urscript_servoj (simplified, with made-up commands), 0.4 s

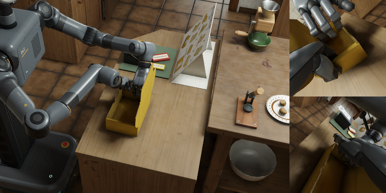R joints 61 49 -59 112 79 -60 -16, 534 10 904, 13 -5 -99, 10 99 -4, 0, tips 67 95 79, 27 81 105, 6 85 111, -16 79 105. L joints 41 29 -23 86 75 -88 -56, 602 101 849, 5 -2 -100, 5 100 -2, 4, tips 18 -41 120, 25 -61 123, 6 -62 123, -14 -62 121. Torso joints 595. Base. Camera 861 -1195 2179, -12 69 -72, 98 21 4
right: servoj([1.0600, 0.8577, -1.0319, 1.9587, 1.3738, -1.0405, -0.2751])
right: rq_move(255)
right: set_thumb([0.067, 0.095, 0.079])
right: set_index([0.027, 0.081, 0.105])
right: set_middle([0.006, 0.085, 0.111])
right: set_ring([-0.016, 0.079, 0.105])
left: servoj([0.7117, 0.5070, -0.4019, 1.5049, 1.3101, -1.5355, -0.9783])
left: rq_move(245)
left: set_thumb([0.018, -0.041, 0.120])
left: set_index([0.025, -0.061, 0.123])
left: set_middle([0.006, -0.062, 0.123])
left: set_ring([-0.014, -0.062, 0.121])
set_torso([0.595])
set_base([0.000, 0.000, 0.0000])

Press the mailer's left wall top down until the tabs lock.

right: servoj([1.0932, 0.7597, -1.0686, 1.8781, 1.3320, -1.0388, -0.2614])
right: set_thumb([0.066, 0.096, 0.078])
right: set_index([0.027, 0.082, 0.105])
right: set_middle([0.006, 0.084, 0.111])
left: servoj([0.7459, 0.4745, -0.4341, 1.4003, 1.3050, -1.5143, -1.0515])
left: rq_move(255)
left: set_thumb([0.020, -0.055, 0.114])
left: set_index([0.024, -0.054, 0.120])
left: set_middle([0.006, -0.057, 0.121])
left: set_ring([-0.014, -0.058, 0.120])
set_base([0.000, 0.000, 0.0008])
